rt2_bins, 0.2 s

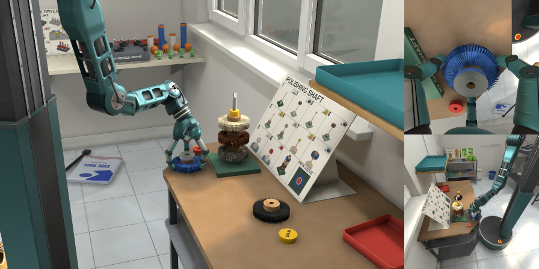R 293 271 25, -1 0 -100, -95 31 1, 95, tips 0 -58 153, 48 28 152, -47 27 153. Base. Camera 578 -1120 749, -15 90 -40, 99 16 0

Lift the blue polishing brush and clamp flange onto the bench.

0 127 128 125 128 128 128 116 128 122 128 142 134 130 116 134 130 128 128 128
